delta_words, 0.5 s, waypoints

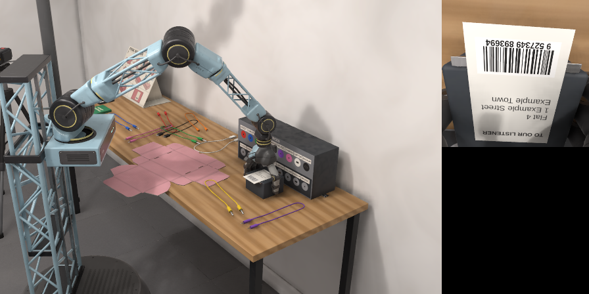R 180 1073 1964, 4 100 3, -58 0 81, 115, tips 0 -73 175, 30 66 178, 0 66 178, -30 66 178. Base. Camera 1112, 0 42 91, 100 0 0

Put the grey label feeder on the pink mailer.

R left 1 up 23 away 1 close 16t500538500i500478500m500478500r500479500 B500500500
